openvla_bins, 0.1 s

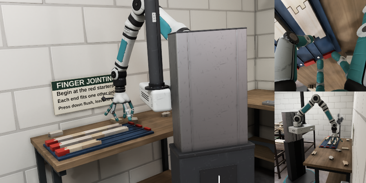R -84 149 1503, 7 99 15, 75 -15 64, 59, tips 0 -38 146, 112 -37 129, 22 31 147, -22 30 146, -113 -36 129. Base. Camera 439, -7 -99 -15

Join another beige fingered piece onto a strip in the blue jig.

139 126 148 129 153 131 97 128 128 128 128 128 128 128 128 128 128 128 128 128 128 128 128 128 128
